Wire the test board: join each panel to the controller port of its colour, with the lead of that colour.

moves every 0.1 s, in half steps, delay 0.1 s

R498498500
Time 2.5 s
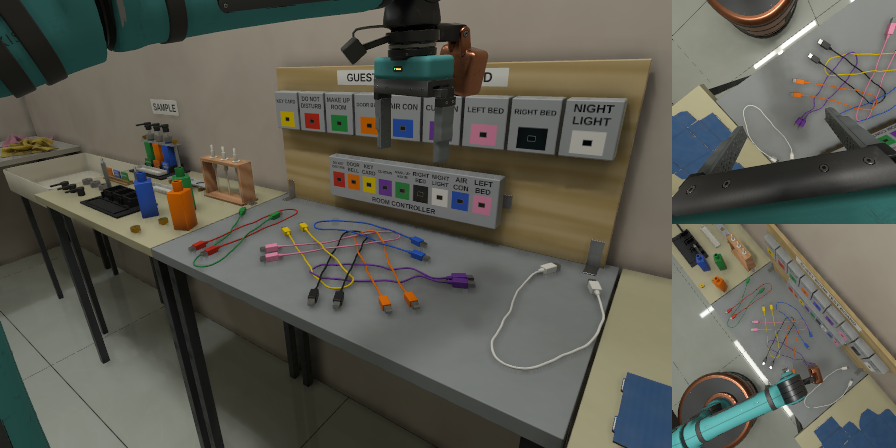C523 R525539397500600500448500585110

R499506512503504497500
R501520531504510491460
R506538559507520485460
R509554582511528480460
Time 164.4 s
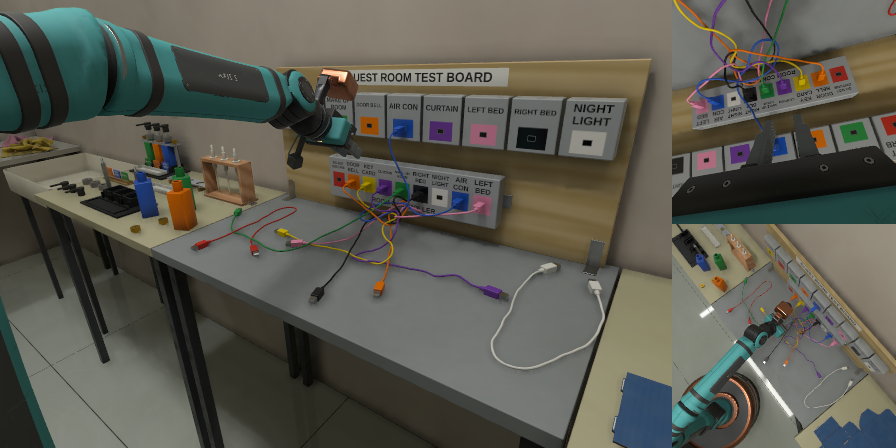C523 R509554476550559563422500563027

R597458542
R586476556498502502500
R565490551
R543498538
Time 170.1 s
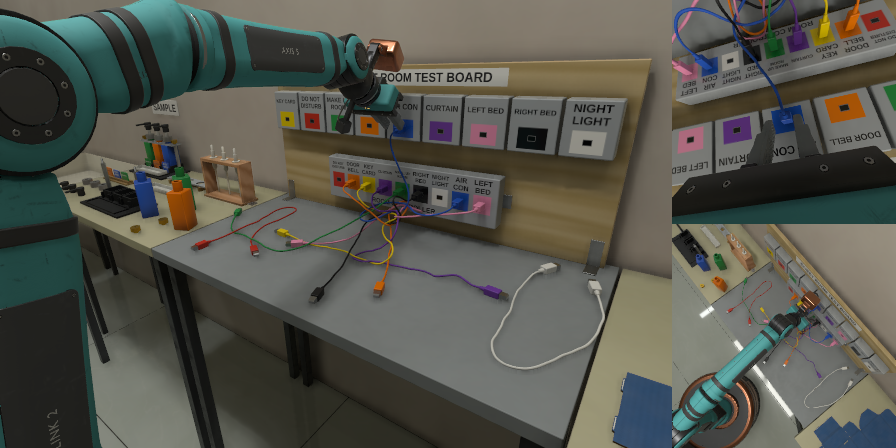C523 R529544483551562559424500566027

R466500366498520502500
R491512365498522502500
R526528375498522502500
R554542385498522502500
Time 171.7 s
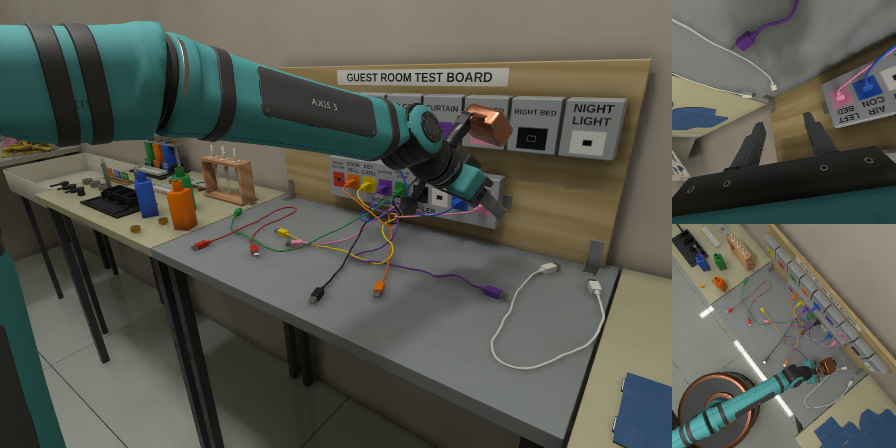C523 R568574423570565530461499592053

R607580497500522502500
R604578523500520500500
R593572541500520500500
R579564550498518500500
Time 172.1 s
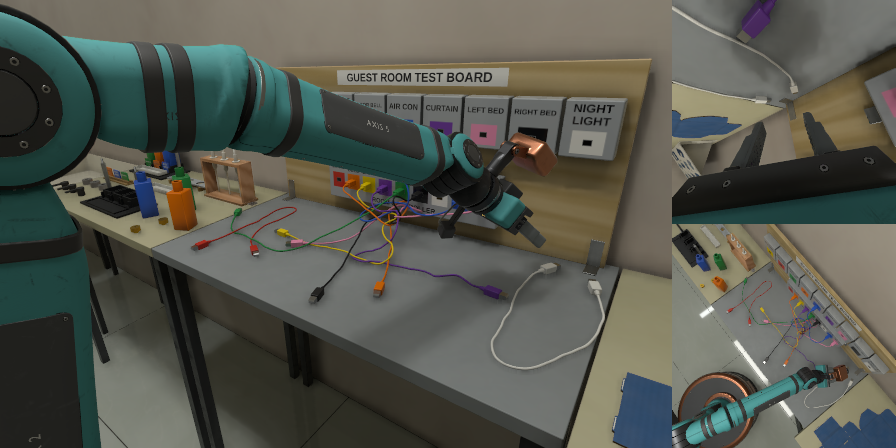C523 R588589421572567520474499596053

R558546545498514500500
R537530535500510500500
R520514521
hold
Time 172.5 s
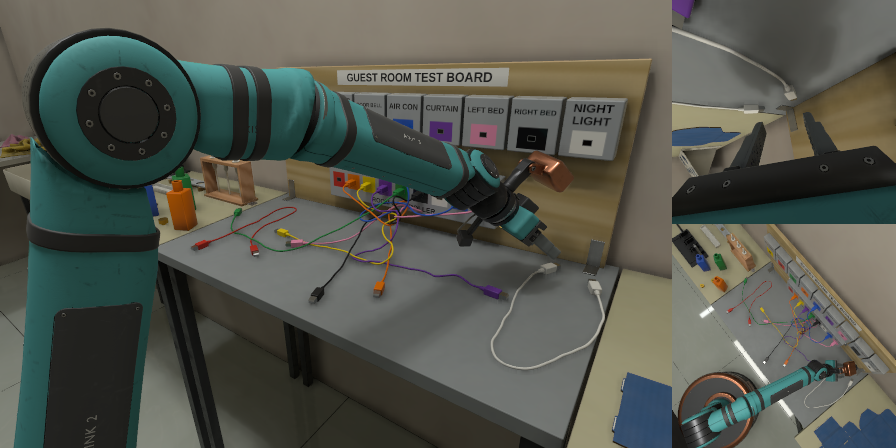C523 R597596428573567514481500598053

R503502503
hold
hold
hold
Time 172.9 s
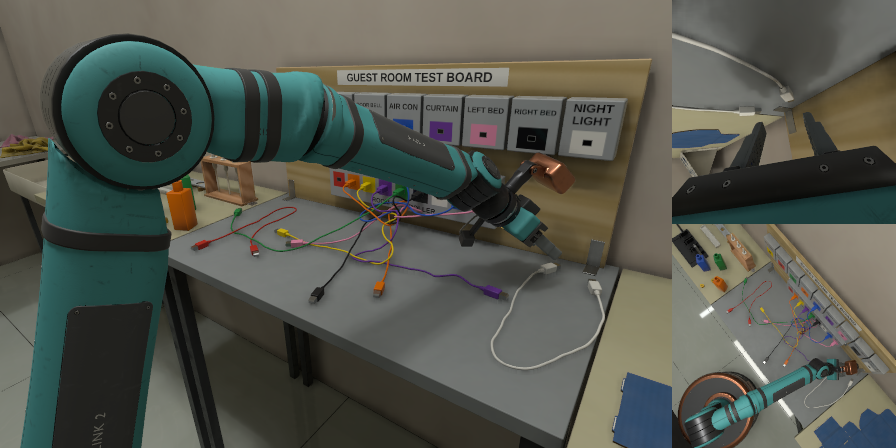C523 R598597429573567514482500598053

hold
R508510500501502494500
R520524502501504488500
R530540505502504480500
R531548507503504478500
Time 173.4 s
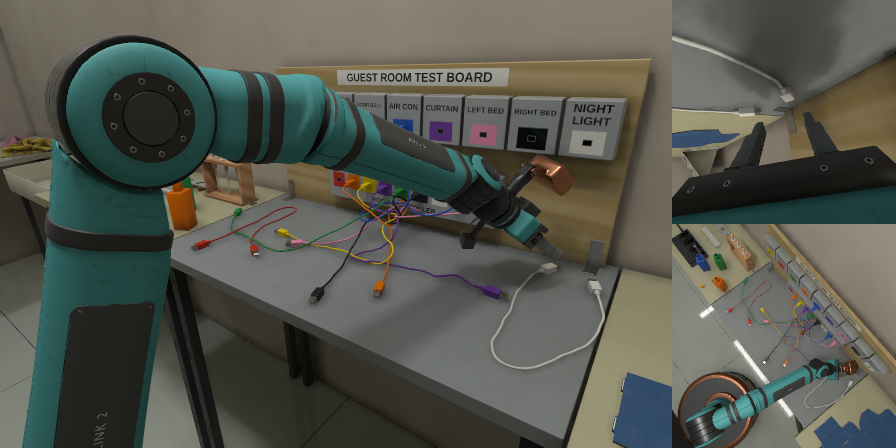C523 R599599429575565513483500598053

R523548505504502482500
R516542503503500488500
R508532500
R502522498
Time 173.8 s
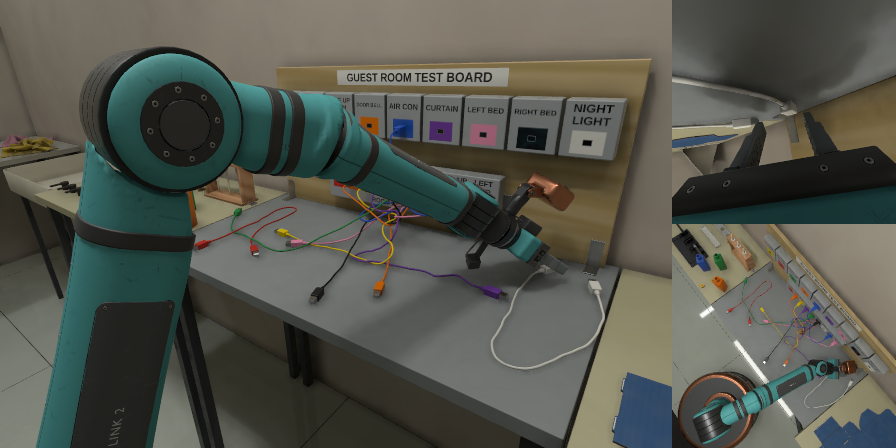C523 R604608430581557513484500599053

R500512500
R498506500
hold
hold
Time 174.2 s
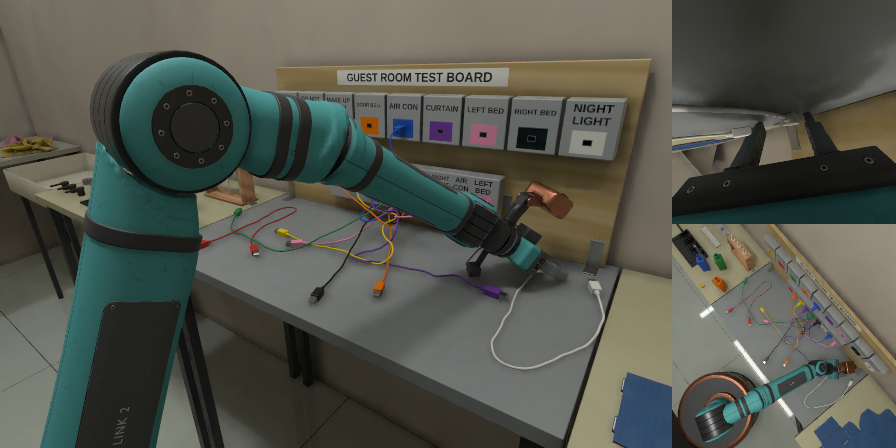C523 R604610430582556513484500599053

hold
R500498498500500500460
R500498498500500500460
R498496498500500500460
R498496500500500500468
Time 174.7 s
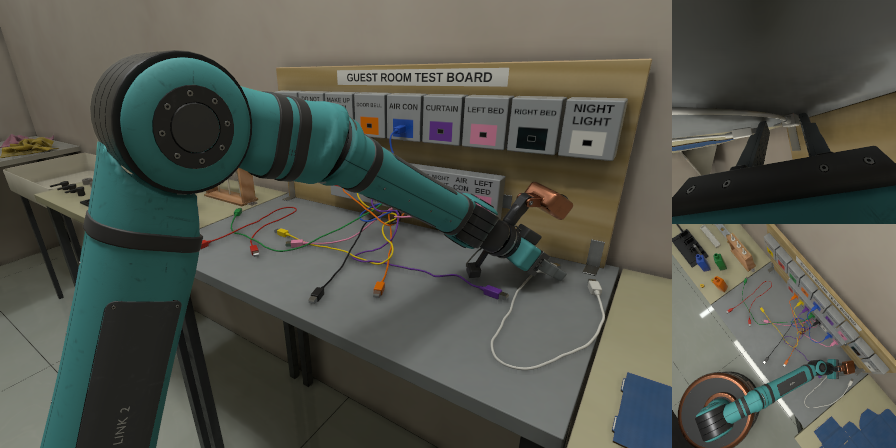C523 R605610430582556513484500599032

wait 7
R498498500
hold
hold
R488478487500498500500
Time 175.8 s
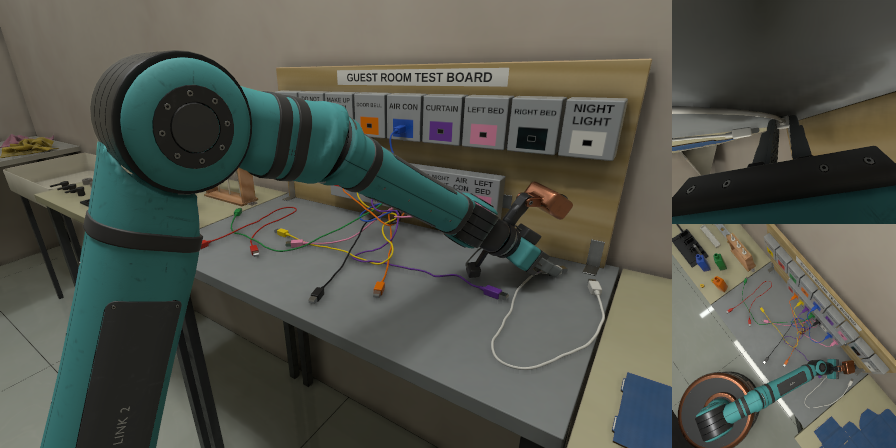C523 R604610431582556513484500599016

R477456476500494500500
R459428462500488500500
R447412453500480500500
R437402453500476500500
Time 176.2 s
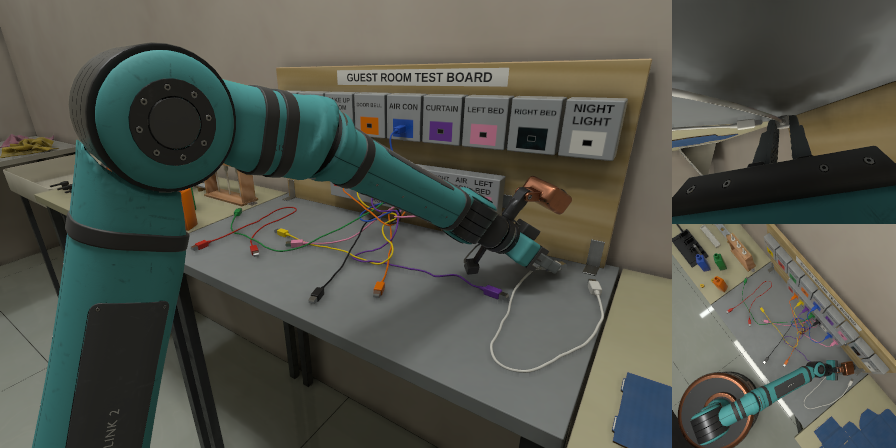C523 R601605428581556515481500598016

R427398457500474500500
R419402468500474502500
R413406479502474502500
R402418499502474502500
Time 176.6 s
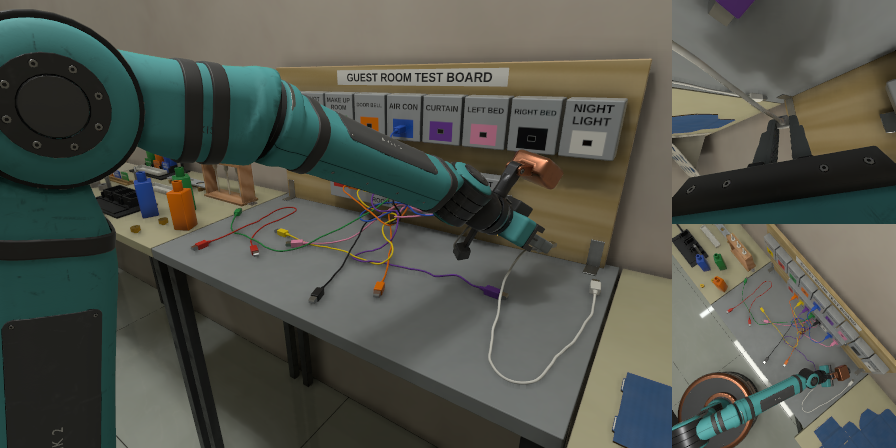C523 R591590421578556526468501595016

R396428518500474500500
R390448543500474500500
R390466562500474502500
R391482576500474502500
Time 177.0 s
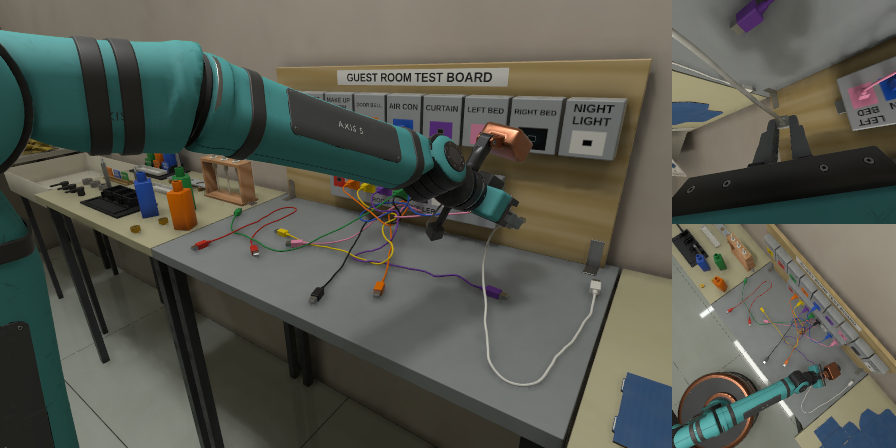C523 R574578423574557537455500589016

R393490585500472502500
R396496590500472502500
R403500595500472502500
R416508604500474502500
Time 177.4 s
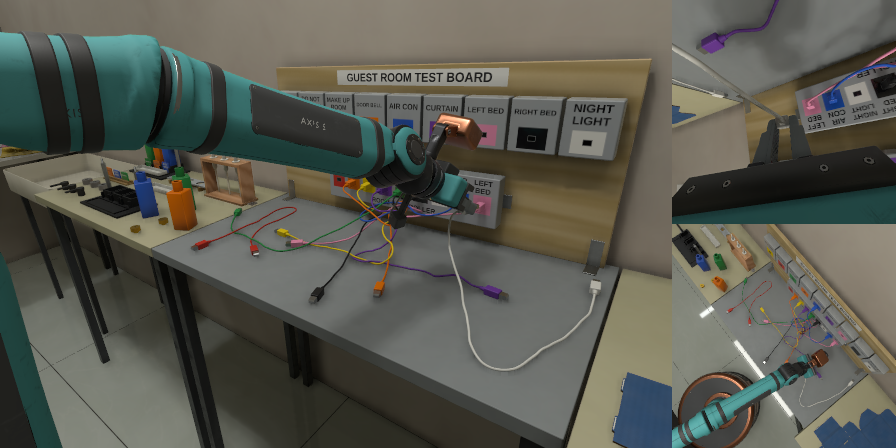C523 R555576437566558548441500581016

R434516612500474500500
R464528619500474500500
R490536621500474502500
R516540612502476502500
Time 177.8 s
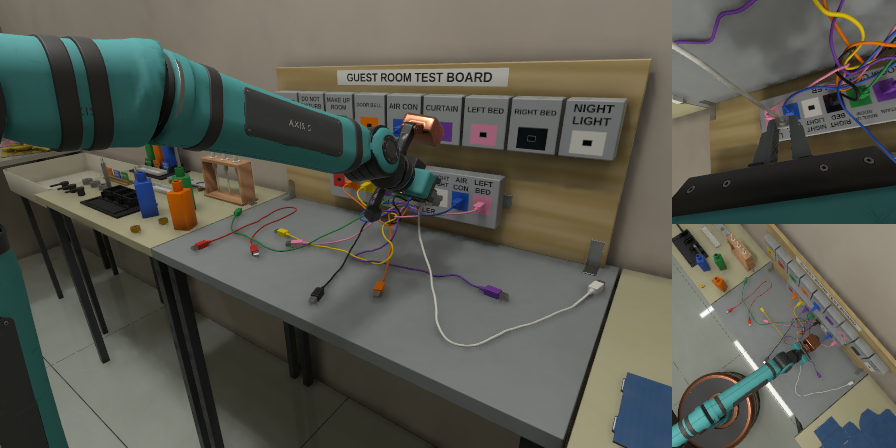C523 R546578453559558556431501573016

R530540597502482502500
R531532572502488500500
R525522546
R515510526
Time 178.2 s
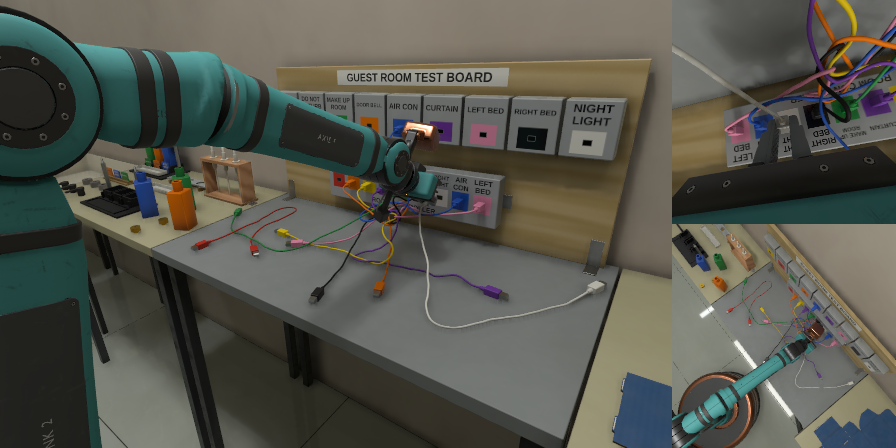C523 R550585471552559562423500564016

hold
hold
hold
R500498498
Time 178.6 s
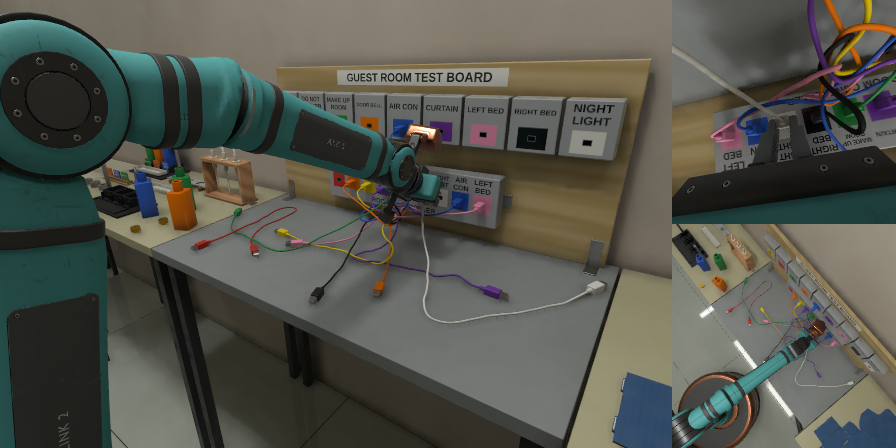C523 R551586473552558563423500564016

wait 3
R505496505502500498500
R512496513503500497500
R517498518503500497500
R517498518503500497500
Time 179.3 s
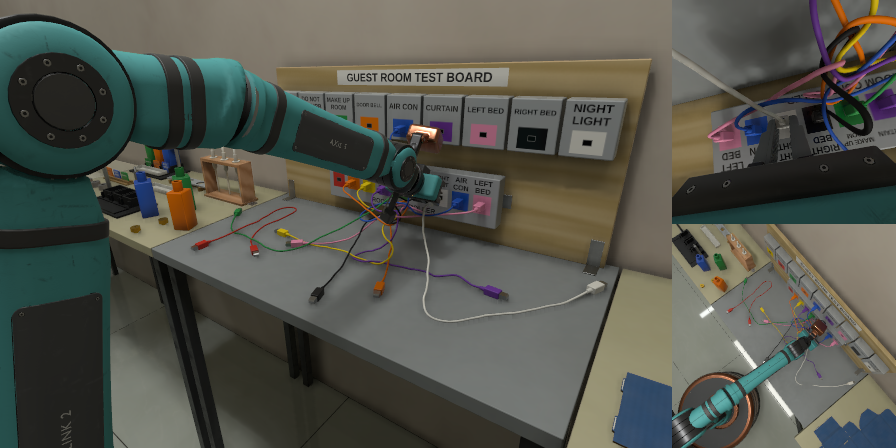C523 R553586474552557563423500564016

R513496513
R508496508
hold
R503496503
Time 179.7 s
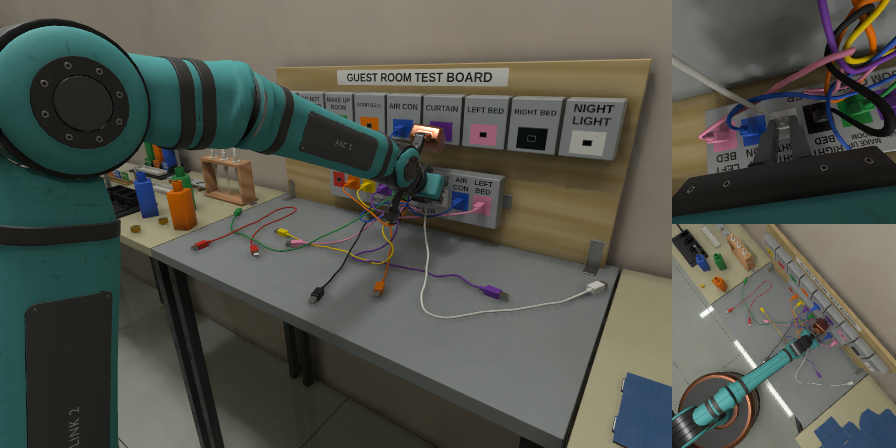C523 R555586477552557564423500564016

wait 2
R507496506
R510496510502500498500
R513496515
R515496518503500497500
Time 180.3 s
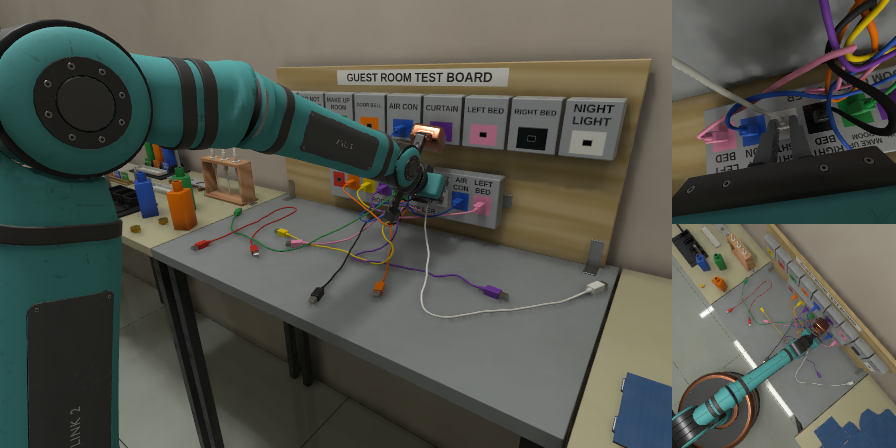C523 R555586477552557564423500564016

R513496515
R512496513
hold
hold
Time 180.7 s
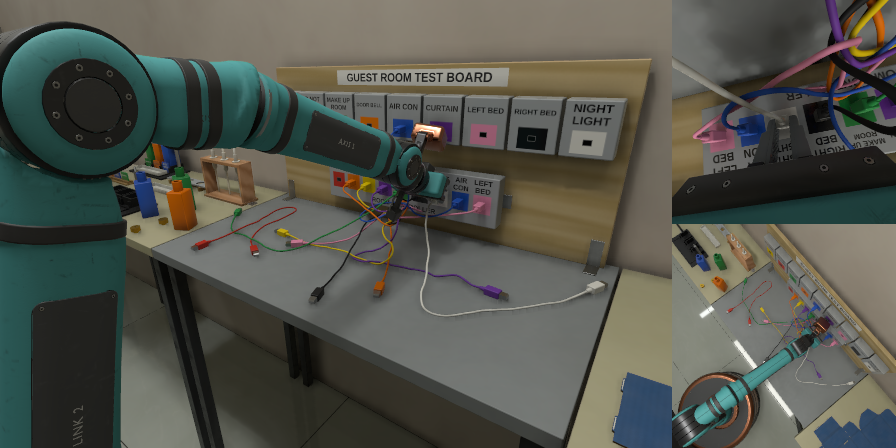C523 R556586478552557564423500563017

hold
hold
R503498503
R498498498502500498500
R497498495
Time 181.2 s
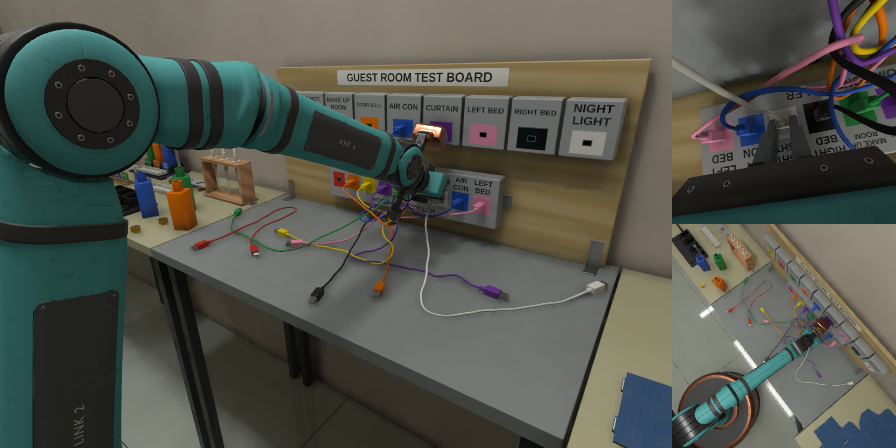C523 R556586478552557564423500563016

hold
hold
hold
R498496498500500500511
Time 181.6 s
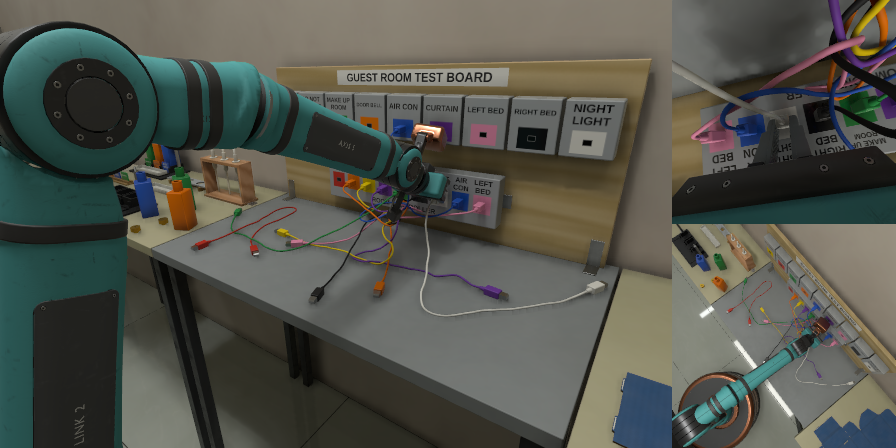C523 R556586478553556564423500563016

hold
hold
R498496498
hold
hold
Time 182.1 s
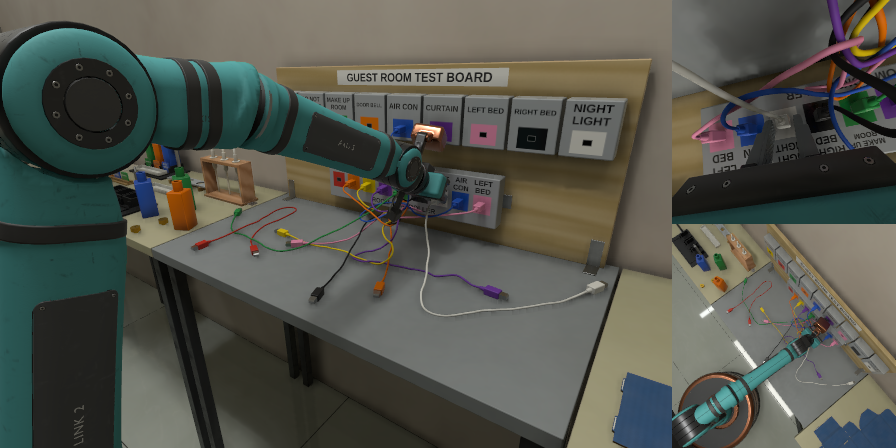C523 R556586478553556564423500563027

R487484483
R475472466500502502500
R457470435498504502500
R444476410498508502500
R441492389498510502500
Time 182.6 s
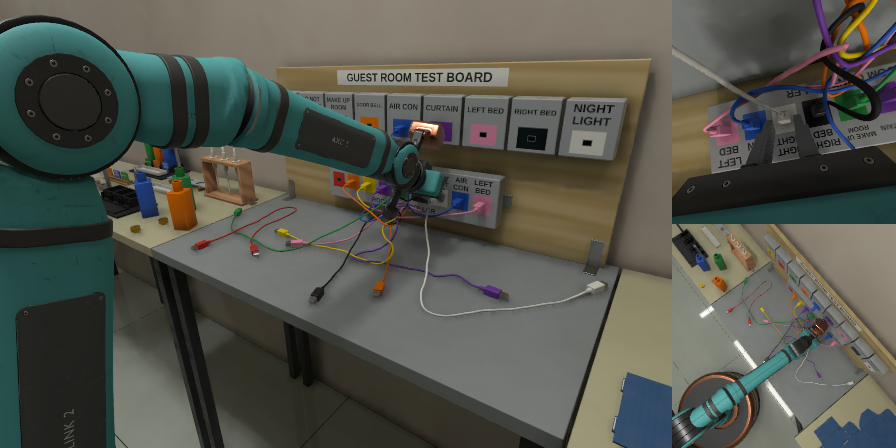C523 R553583474553556564423500564027

R445502377497512503500
R463512369497514503500
R487516366495514503500
R517512369495514503500
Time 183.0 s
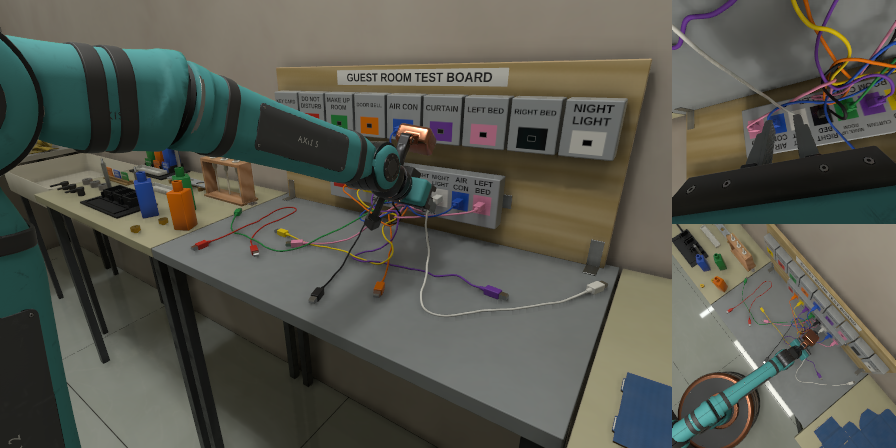C523 R544583455556558560427500569027

R546508375495514503500
R572502385495516505500
R591496395495516505500
R600494401497516505500
